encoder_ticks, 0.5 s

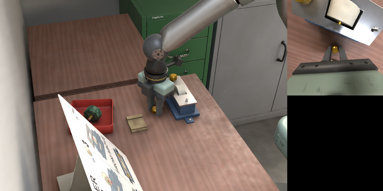R joints 38 29 22 101 -13 52 -38, 520 -183 13, 0 0 -100, -46 89 0, 23. Torso joints 362. Camera 807 679 774, -22 -76 -61, -96 28 0
2476,2378,2296,3199,1900,2644,1617,23,362

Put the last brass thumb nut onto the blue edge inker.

2481,2360,2302,3185,1910,2675,1604,13,362
